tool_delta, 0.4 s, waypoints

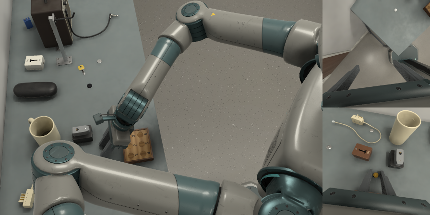R -207 1073 526, -45 89 -8, -19 0 98, 30. L -67 811 -17, 0 100 0, 47 0 88, 128. Base. Camera 1909, -1 84 54, 100 1 0

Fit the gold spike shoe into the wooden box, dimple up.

R502501501500500500495 L500500500500500500500 B501500501
